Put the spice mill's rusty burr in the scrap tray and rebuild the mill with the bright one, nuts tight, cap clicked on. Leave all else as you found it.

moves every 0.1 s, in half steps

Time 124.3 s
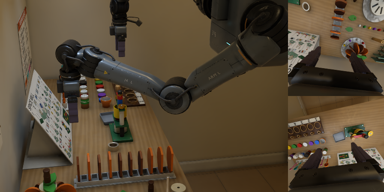C524 R473638680500600500519500402094e535528694 L442649540500600500519500402094e526621519

hold
B499498501
B498492502
B496483505
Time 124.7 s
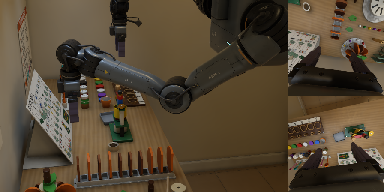C524 R473638682500600500520500402094e535528695 L443649541500600500520500402094e527621520

B494474507
B492466510
B491459512
B490453514
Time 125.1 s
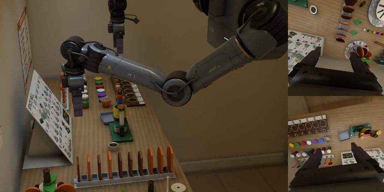C524 R470638694500600500523500403094e531528708 L444649553500600500523500403094e528621533

B488448515
B487443516
B486438518
B486435519
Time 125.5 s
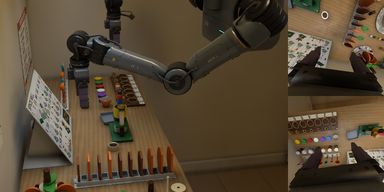C524 R463638715500600500528500404094e525528731 L445649573500600500528500404094e531621556

B485434519
B485434519
B486434519
B486435519
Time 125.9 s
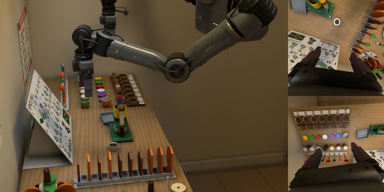C524 R456638735500600500533500406094e515528758 L446649592500600500533500406094e532621583

B486437519
B487441517
B488446516
B489451514
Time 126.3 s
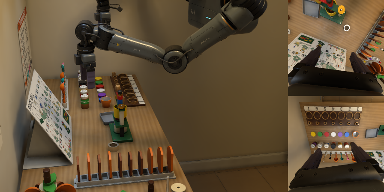C524 R447638757500600500539500408094e505528781 L444649613500600500539500408094e531621607

B490457512
B491464511
B493472509
B495480506
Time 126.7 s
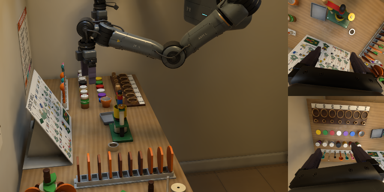C524 R442638768500600500541500409094e499528795 L444649625500600500541500409094e530621622

B497488503
hold
hold
B500500500
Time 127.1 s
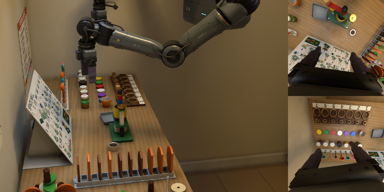C524 R441638769500600500542500409094e498528798 L444649626500600500542500409094e530621625

hold
L494498499497502502500
L488492494491506507500
L479486493487510513500
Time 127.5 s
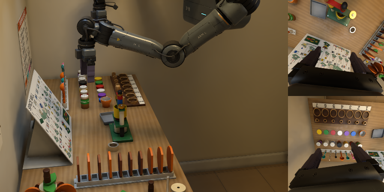C524 R441638769500600500542500409094e498528798 L442648625496600495539497408094e530621624

L472482494482516516500
L465478491478520520500
L461474495473526524500
L458470502470532526500
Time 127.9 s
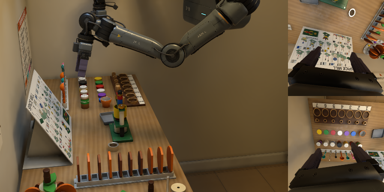C524 R441638769500600500542500409094e497528798 L434643624478595479523485404094e530620620

L455470510468536527500
L455470520467542529500
L459474535464548528500
L465480550460556526500
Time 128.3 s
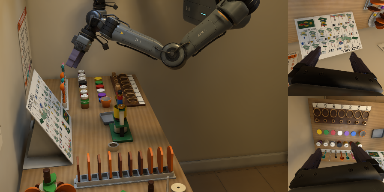C524 R441638770500600500542500409094e497528798 L424637630449580468496460408094e531620613

L468478560454566526500
L472466565445584527500
L480454569436600525500
L498454572432606520500e500444406
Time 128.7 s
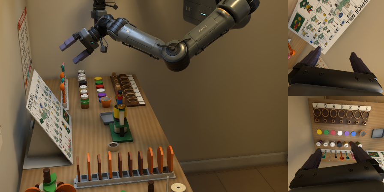C524 R441638770500600500542500409094e498528798 L419629645418555484458423452094e531615598

L517464583441602515500e494426414
L536484599462590507500e486418437
L550502610486574495500e476412466
L562518606504556479500e468406485
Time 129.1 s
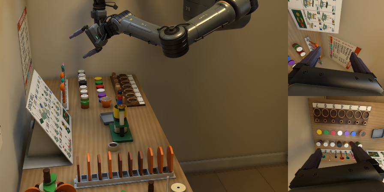C524 R441638770500600500542500409094e498528798 L428627667419553525446416503094e528597584

L570534580509540465500e466406501
L576544549506528455500e469404506
L582550515499516447500e475404510
L582548482493506445500e482406509
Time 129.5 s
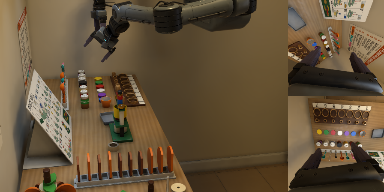C524 R441638770500600500542500409094e498528798 L446638675447576538422439513094e522576585

L578542454488494446500e486414511
L574532435484484447500e493418513
L567522423480478452500e495422516
L559510419480474458500e499428516
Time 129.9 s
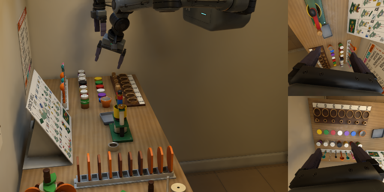C524 R441638770500600500542500409094e497528798 L460645662473593525405470509094e520559586

L553500421479472463500e501438517
L545492427480472468500e502446516
L535488437482472474500e502454516
L528486448484476482500e503464513
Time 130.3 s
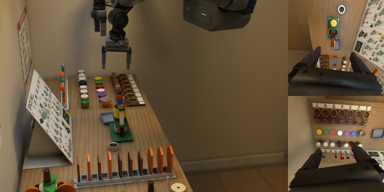C524 R441638769500600500542500409094e498528798 L471644643495600505401496488094e521547589

L521488461487482487500e503474508
L514492476493488491500e501486507
L507496489496494495500e499492506
hold
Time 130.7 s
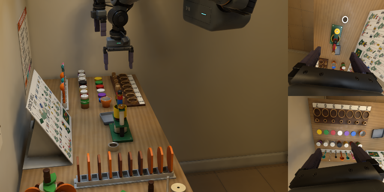C524 R441638770500600500542500409094e497528798 L474642639500600500402500481094e521543590

hold
hold
L498514501500500500460
L498532501500500500460
L500548500500500500460
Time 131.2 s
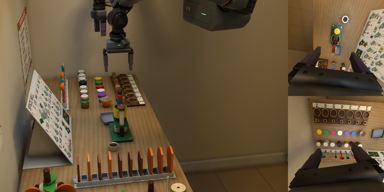C524 R441638769500600500542500409094e497528798 L474646639500600500402500481094e521545591

L500554500
L498540501500500503460
L498522501500500503460
L502508499500500500473
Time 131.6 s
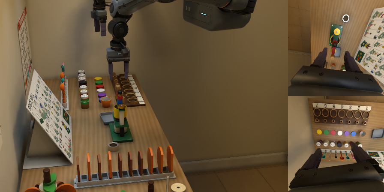C524 R441638770500600500542500409094e497528798 L474654639499600500402499481054e519551591

hold
L500500500
hold
hold
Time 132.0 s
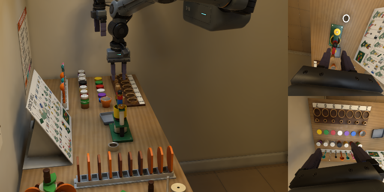C524 R441638770500600500542500409094e497528798 L474655639500600500402500481034e519551591

L502514499
L503532498
L506546498
L506554498e494530505
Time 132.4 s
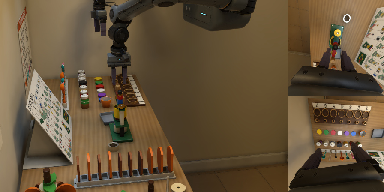C524 R441638769500600500542500409094e497528798 L475661639500600500402500481034e518555591

L503552498e493526508
L500540500
L499526498
L500516500
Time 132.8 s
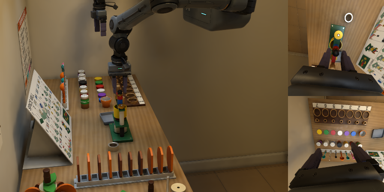C524 R441638770500600500542500409094e497528798 L475670638500600500402500481034e517560593

L500508500
hold
hold
L500500500500500500466
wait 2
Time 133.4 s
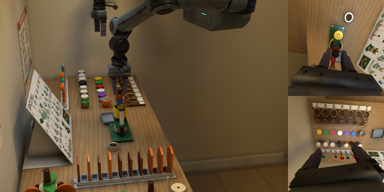C524 R441638770500600500542500409094e497528798 L475671638500600500402500481034e517561593

hold
hold
hold
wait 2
L500492500
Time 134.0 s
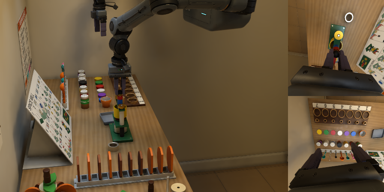C524 R441638770500600500542500409094e497528798 L475671638500600500402500481019e517561593

L500484500
L500476500
L500466500
L505462504
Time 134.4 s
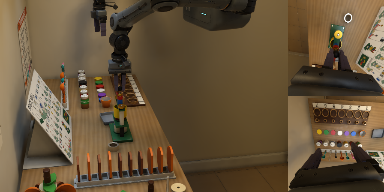C524 R441638770500600500542500409094e497528798 L475666638500600500402500481019e518558592

L511456507
L524468517
L541488526
L558508539e500500500
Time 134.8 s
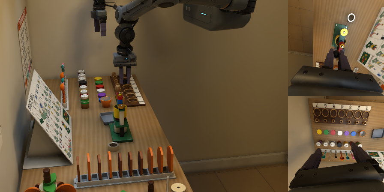C524 R441638770500600500542500409094e497528798 L482660643499600500402499481019e519554590

L568528546e493514513
L566550545
L555570538
L542584528
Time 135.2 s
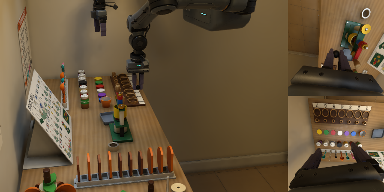C524 R441638770500600500542500409094e497528798 L494671651500600500402500481019e517561594

L530592519
L517596512e494564522
L511598507e497564525
L504598505e505576516
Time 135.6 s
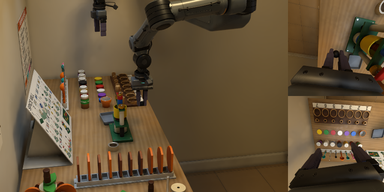C524 R441638770500600500542500409094e497528798 L499692654500600500402500481019e515576599

L501596502e515588509
L502596499e517582512
L500590500e523580513
L500570500e520564512
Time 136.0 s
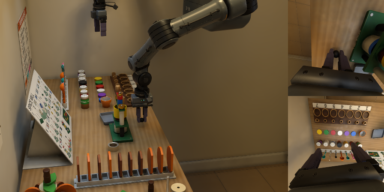C524 R441638770500600500542500409094e497528798 L499713655500600500402500481019e519595602

L499548498e513538510
L497528500e509524505
L500514500500500500515e508518501
L500506500
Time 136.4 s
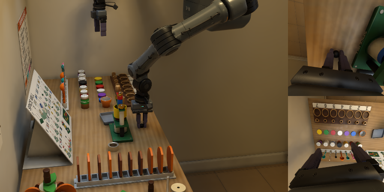C524 R441638770500600500542500409094e497528798 L499721655500600500402500481019e522602604

hold
L500500500
hold
hold
hold
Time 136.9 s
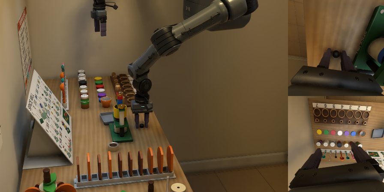C524 R441638770500600500542500409094e497528798 L499721655500600500402500481034e522602604

L500484500
L500464500
L499436498
L500410500
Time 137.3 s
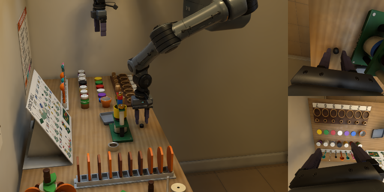C524 R441638770500600500542500409094e497528798 L499713655500600500402500481034e521598600

L500396500e487434470
L499394498e488430474
L496394498e492432476
L491394495e496432475
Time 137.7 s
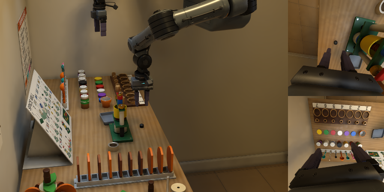C524 R441638770500600500542500409094e498528798 L499689654499600500402499481034e518583594

L483394488e500434474
L471398479500500500497e501430479
L455410469e506434478
L442426461e508442484
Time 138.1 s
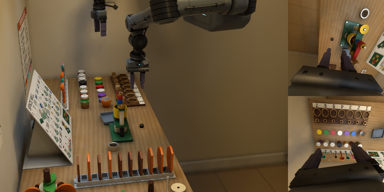C524 R441638770500600500542500409094e498528798 L492667650499600500402499481034e519568588

L430450456e503444498
L428476452e501460502
L441504460e498490507
L464532473
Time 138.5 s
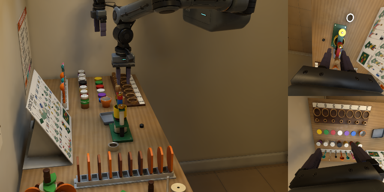C524 R441638769500600500542500409094e498528798 L479660641499600500402499481031e519560588

L480552488
L492560496
Re498500501 L499546498e496538505
L500524500e498524501
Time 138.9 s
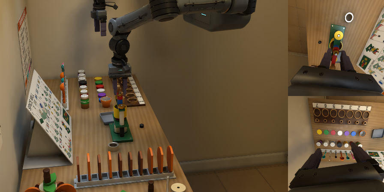C524 R441638770500600500542500409094e498528798 L475672638500600500402500481031e518568590

hold
L500502500
L500500500500500500469
hold
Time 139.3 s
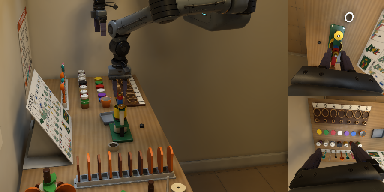C524 R441638769500600500542500409094e497528798 L475673638500600500402500481031e518569590

hold
hold
hold
hold
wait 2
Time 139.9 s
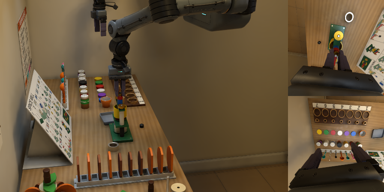C524 R441638770500600500542500409094e497528798 L475673638500600500402500481017e518569590

L500486500
L500470500
L502456499
L506446501
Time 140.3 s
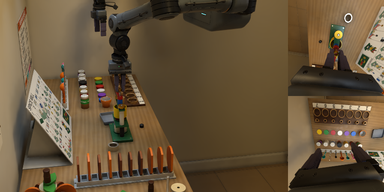C524 R441638770500600500542500409094e497528798 L475666638499600500402499481017e519565588

L515452503
L529468505
L554492511
L572512515
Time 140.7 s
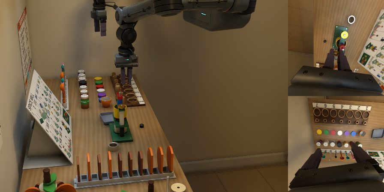C524 R441638769500600500542500409094e498528798 L484661640499600500402499481017e521562585

L576540517e508522484
L572564515e501536494
L557582511
L539592508
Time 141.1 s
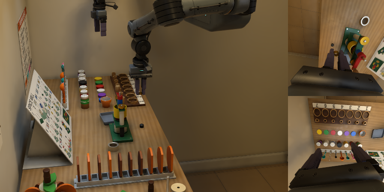C524 R441638769500600500542500409094e498528798 L498676643500600500402500481017e522569583

L525598506
L515602503
L508604501e502564522
L503602500e502560526
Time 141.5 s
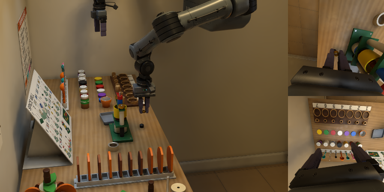C524 R441638770500600500542500409094e498528798 L502699643500600500402500481017e522585586

L500600500e505560526
L500594500
L500574500
L500552500
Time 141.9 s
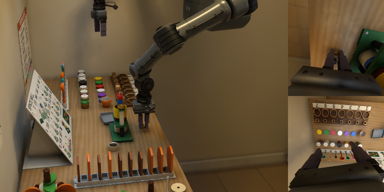C524 R441638770500600500542500409094e497528798 L502718644500600500402500481017e524597592

L499532498
L500516500500500500515
L500506500e504510499
hold
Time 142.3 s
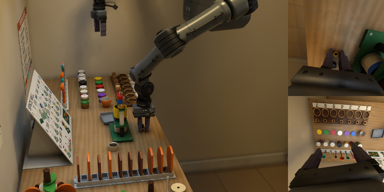C524 R441638769500600500542500409094e498528798 L501721643500600500402500481029e525601594

hold
hold
hold
L500486500
L500466500
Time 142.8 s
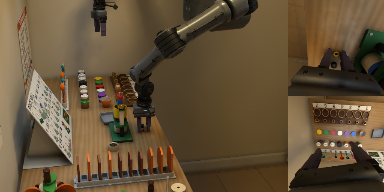C524 R441638770500600500542500409094e498528798 L502720644500600500402500481032e525601593

L499440498
L499418498
L499406498e492442473
L500400500e492434476
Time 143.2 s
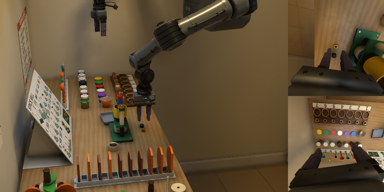C524 R441638769500600500542500409094e498528798 L502703643499600500402499481032e524591587

L497398500e494434476
L493400498e495434481
L486400498
L476402496500502500506
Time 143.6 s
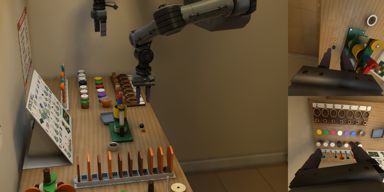C524 R441638770500600500542500409094e498528798 L500680643499600500402499481032e523576583

L461408492
L447418491
L430438488
L422460485e487458525
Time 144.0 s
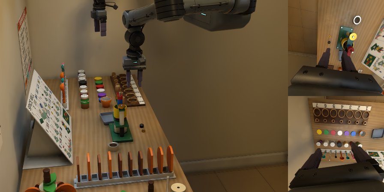C524 R441638769500600500542500409094e498528798 L488662641499600500402499482038e522565582

L431486486e485470529
L443510489500500500500e487500525
L468540495e489526519
L482558496
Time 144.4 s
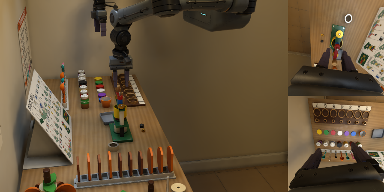C524 R441638769500600500542500409094e498528798 L477663639500600500402500482038e519564588

L493566498
L499558498
L500540500
L500520500
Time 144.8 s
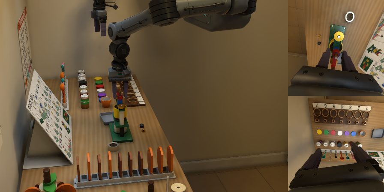C524 R441638770500600500542500409094e498528798 L475676638500600500402500482038e518571590

L500508500
hold
hold
L500498500500500500462
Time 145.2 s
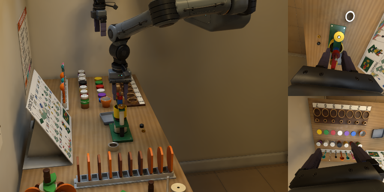C524 R441638770500600500542500409094e498528798 L475677638500600500402500482038e518572590

hold
hold
hold
hold
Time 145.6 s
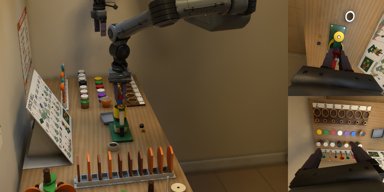C524 R441638770500600500542500409094e498528798 L475677638500600500402500482023e518572590

hold
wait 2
L500486500
L500470500
L500454500
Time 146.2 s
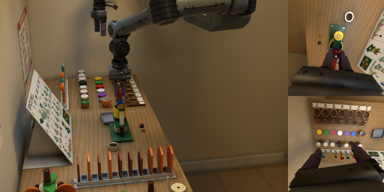C524 R441638770500600500542500409094e498528798 L475673638500600500402500482023e518570590

L500444500
L507442502e505462491
L516446505e507460489
L537464512
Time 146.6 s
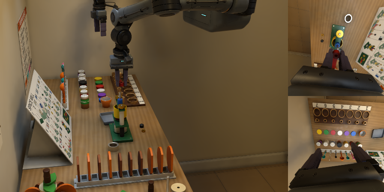C524 R441638769500600500542500409094e498528798 L477662639499600500402499482023e520562587

L559484520
L579504527
L593520532
L595538530
